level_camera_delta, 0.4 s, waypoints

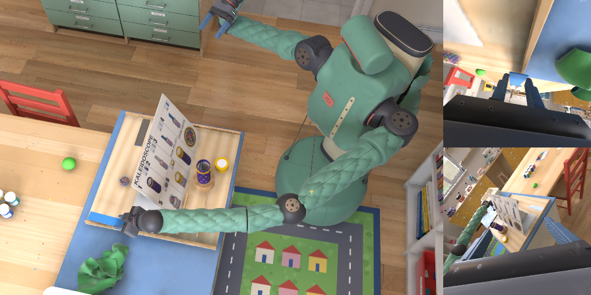R -24 1332 1306, -58 48 -66, -55 38 75, 110. L -371 1678 624, -72 66 23, -31 0 -95, 34. Base. Camera 1744, 1 87 50, 100 -2 0

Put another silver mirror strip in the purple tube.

R501499500 L568422457455518506493 B500500500
